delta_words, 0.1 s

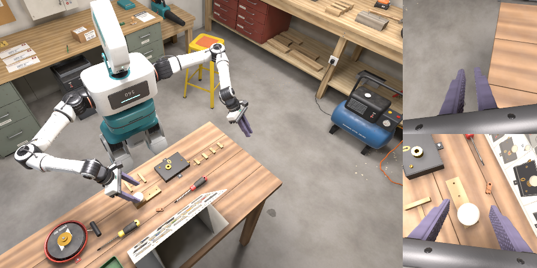R -290 1112 593, 51 86 9, 18 -1 -98, 76. L 255 1122 949, 50 82 -29, -50 0 -86, 18. Base. Camera 2103, 0 77 64, 100 0 0

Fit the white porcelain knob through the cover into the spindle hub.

R down 5 tipaway 0 L right 0 B500500500
